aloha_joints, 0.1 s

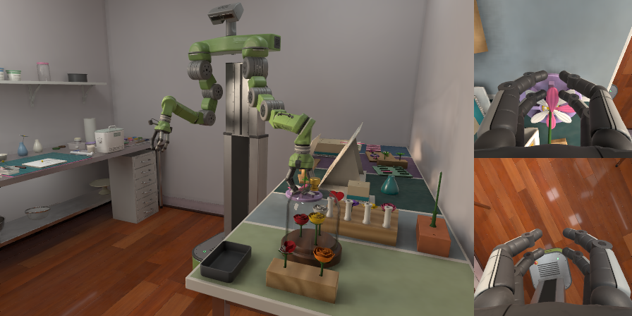R joints 0 -41 51 105 143 114 -116, 421 -197 115, 37 0 -93, -20 -98 -8, 31, tips 18 -24 146, 18 23 147, -18 23 147, -18 -23 147. L joints 54 29 31 31 35 -109 86, 408 640 48, 0 0 -100, 24 -97 0, 17, tips 18 17 146, 18 -16 145, -18 -18 147, -18 17 146. Torso joints 802. Base. Camera 1493 1142 437, -78 -59 -22, -60 80 1
[0.935, 0.499, 0.539, 0.534, 0.619, -1.909, 1.495, 0.13, 0.018, 0.017, 0.146, 0.018, -0.016, 0.145, -0.018, -0.018, 0.147, -0.018, 0.017, 0.146, 0.004, -0.716, 0.887, 1.837, 2.488, 1.988, -2.017, 0.25, 0.018, -0.024, 0.146, 0.018, 0.023, 0.147, -0.018, 0.023, 0.147, -0.018, -0.023, 0.147, 0.802, 0.000, 0.000, 0.000]

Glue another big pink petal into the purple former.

[0.937, 0.533, 0.491, 0.515, 0.587, -1.856, 1.493, 0.13, 0.018, 0.016, 0.145, 0.018, -0.016, 0.145, -0.018, -0.017, 0.146, -0.018, 0.015, 0.146, 0.004, -0.716, 0.887, 1.836, 2.488, 1.988, -2.017, 0.25, 0.018, -0.024, 0.146, 0.018, 0.024, 0.147, -0.018, 0.024, 0.147, -0.018, -0.024, 0.147, 0.802, 0.000, 0.000, 0.000]
